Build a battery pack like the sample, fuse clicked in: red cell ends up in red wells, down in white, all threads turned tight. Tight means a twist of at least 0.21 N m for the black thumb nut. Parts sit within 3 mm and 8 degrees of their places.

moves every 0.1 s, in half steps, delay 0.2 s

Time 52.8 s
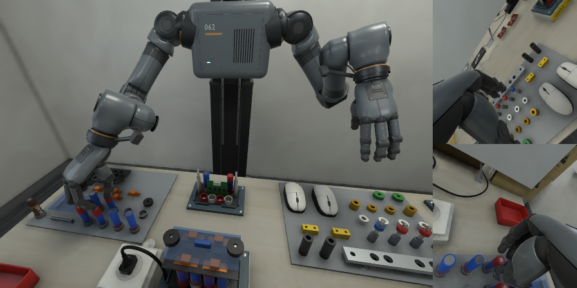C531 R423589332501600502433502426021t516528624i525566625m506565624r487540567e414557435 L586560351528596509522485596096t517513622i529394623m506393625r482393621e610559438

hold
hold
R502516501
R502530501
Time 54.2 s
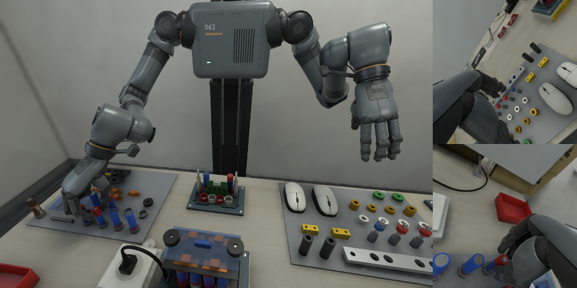C531 R422596332501600501432501426018t516530624i525564625m506564624r487540567e415558437 L586560351528596509522485596096t517513622i529394623m506393625r482393621e610559438

Rt500500499i500499499m500495500
Rm500495500
Rt501505499i500496499m500500499
Rt501511498i499494499m500499499r500500498
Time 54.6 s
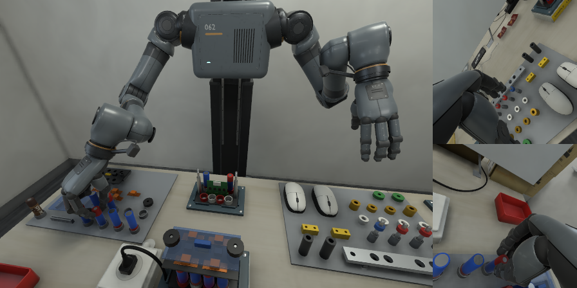C531 R422595332500600501432501426013t516531624i525561625m506559625r487540567e415558437 L586560351528596509522485596096t517513622i529394623m506393625r482393621e610559438

Rt501512498r500500497
Ri499494498m500497498
Rr500500497
Ri499493498m500496498r500500497
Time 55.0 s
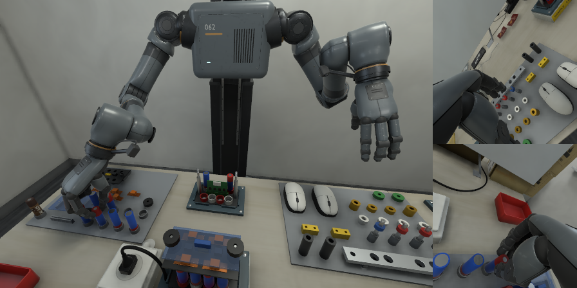C531 R422595332500600501432501426011t516533624i525560625m506560625r487540564e415558437 L586560351528596509522485596096t517513622i529394623m506393625r482393621e610559438

hold
R500496500t502510497r500500497
R500476500
R500448500500496500500t502511497r500500497
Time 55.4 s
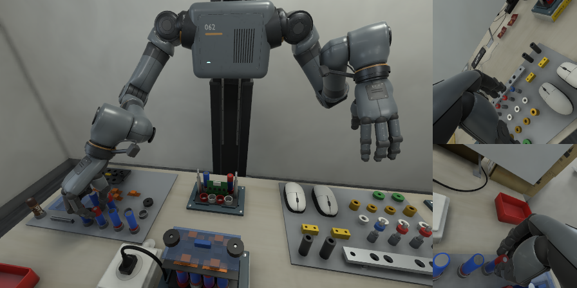C531 R422595332501600501432501426011t516533624i525560625m506560624r487540561e415558437 L586560351528596509522485596096t517513622i529394623m506393625r482393621e610559438

R500420500500490500500i499492498r500501498e478480489
R502398501500484500500r500501498e473472486
R508384502500480500500i499492497m500496498e476470481
R521384508500478500500t502512496r500501499e481474477
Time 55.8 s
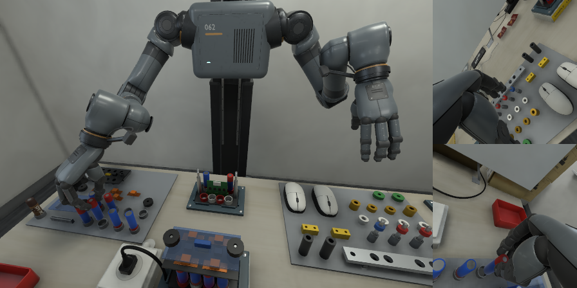C531 R422582332500600500436500423010t516533624i525560625m506560624r487541558e411554435 L586560351528596509522485596096t517513622i529394623m506393625r482393621e610559438

R556406520500476500500i499492497m500495498e492486481
R591438534500476500500r500501499e507500485
R612462542500478500500r500501499e516508489
R619476543500478500500e522512487
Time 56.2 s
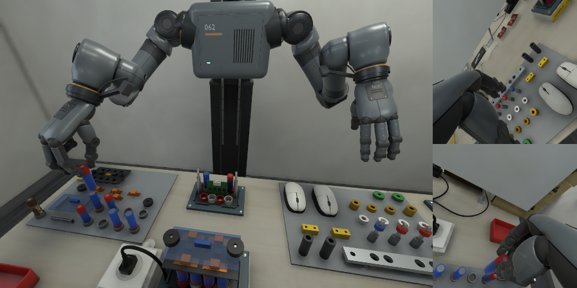C531 R430560335500600500450500413010t516533623i525560625m506559624r487542557e410551431 L586560351528596509522485596096t517513622i529394623m506393625r482393621e610559437

R619482543500478500500e525512482
R619482543501478498500e529512475
R619482543501478498500
R619482543501478498500
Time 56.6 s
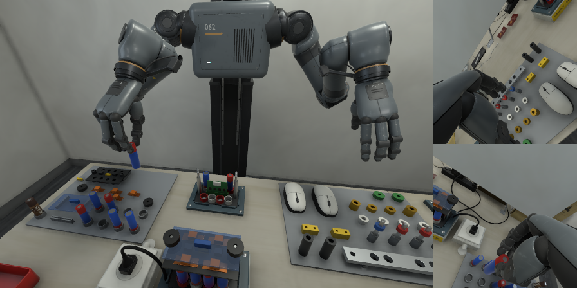C531 R456554345500600499466499406010t516533623i525560625m506559624r486543556e415553427 L586560351528596509522485596096t517513622i529394623m506393625r482393621e610559438

R619486546501476498500
R616494544498476499500
R597528537498478499500
R574564528501478498500e504514516
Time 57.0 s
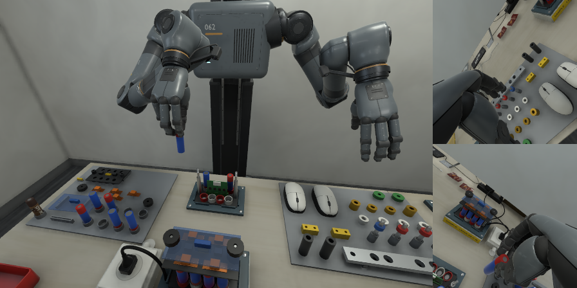C531 R482551355501600499483499401010t516533623i525560625m506559624r486543556e425555420 L586560351528596509522485596096t517513622i529394623m506393625r482393621e610559438

R540598515501478498500
R511616504501478498500
R497612501499480497500
R496596500498482499500
